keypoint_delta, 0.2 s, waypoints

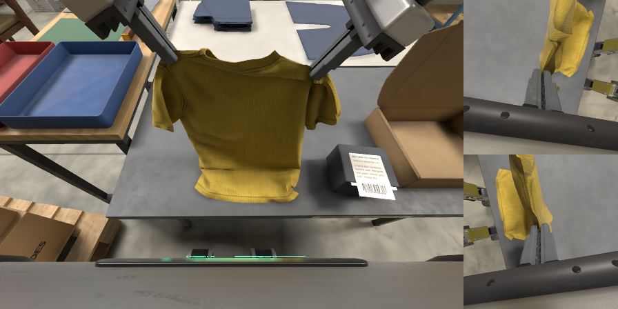R 145 185 283, -41 90 11, 0 -12 99, 3. L -101 160 289, 41 90 13, 1 14 -99, 2. Base. Head 0 58. Camera 468, 0 85 53, 100 0 0

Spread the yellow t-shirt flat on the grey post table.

R498520520504500514504500505 L501523521497499514497499505 B500500500 E500499
